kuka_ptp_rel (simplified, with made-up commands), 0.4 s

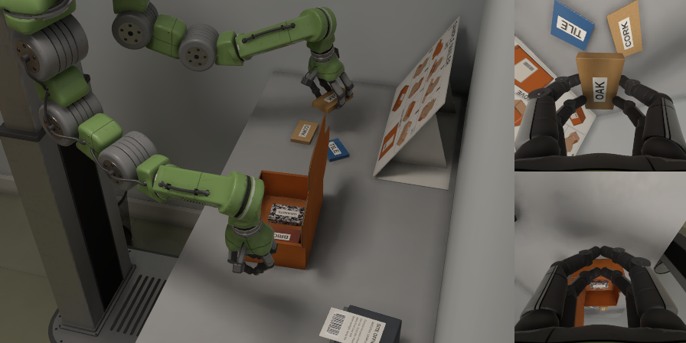R joints 22 4 58 46 131 152 -83, 524 -311 134, -2 26 -97, -100 -6 0, 0, tips 18 -6 146, 18 7 146, -18 7 146, -18 -6 146. L joints 10 -5 61 55 33 -126 4, 550 327 126, 13 22 -97, -89 46 -1, 49, tips 18 32 146, 18 -33 146, -18 -29 146, -18 28 146. Torso joints 722. Base. Camera 867 -1279 1253, -24 72 -65, 96 29 -4

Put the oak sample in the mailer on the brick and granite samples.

R: PTP_REL {A1 -0.02, A2 0.08, A3 -0.07, A4 -0.03, A5 0.02, A6 -0.03, A7 0.04}
L: PTP_REL {A1 -10.20, A2 -11.29, A3 4.73, A4 8.64, A5 1.87, A6 -1.46, A7 -6.60}
L: GRIP(34.5)
